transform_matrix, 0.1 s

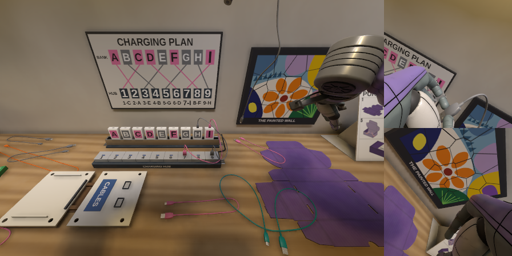R 530 -387 252, -8 -60 -79, 96 -26 11, 13, tips 15 27 125, 15 66 125, 6 43 75, -10 40 66. L 547 -114 515, 45 -75 -49, -86 -52 -1, 4, tips 18 -34 106, 19 -60 108, 6 -45 63, -10 -43 56. Base. Head 0 33. Camera 200 0 442, 84 0 -54, 0 -100 0
right matrix: 0.274 0.958 -0.078 0.530 0.753 -0.265 -0.603 -0.387 -0.599 0.106 -0.794 0.252; gripper: 0.013; thumb: 0.015 0.027 0.125; index: 0.015 0.066 0.125; middle: 0.006 0.043 0.075; ring: -0.010 0.040 0.066
left matrix: 0.245 -0.857 0.454 0.547 -0.422 -0.516 -0.745 -0.114 0.873 -0.009 -0.488 0.515; gripper: 0.004; thumb: 0.018 -0.034 0.106; index: 0.019 -0.060 0.108; middle: 0.006 -0.045 0.063; ring: -0.010 -0.043 0.056
base: 0.000 0.000 0.000
head: -0.001 0.571

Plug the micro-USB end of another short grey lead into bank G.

right matrix: 0.274 0.959 -0.078 0.530 0.753 -0.264 -0.603 -0.387 -0.598 0.106 -0.794 0.252; thumb: 0.016 0.027 0.125; index: 0.014 0.067 0.125; middle: 0.006 0.043 0.074
left matrix: 0.305 -0.725 0.617 0.556 -0.324 -0.688 -0.649 -0.119 0.896 -0.002 -0.444 0.527; gripper: 0.000; thumb: 0.019 -0.043 0.102; index: 0.020 -0.051 0.103
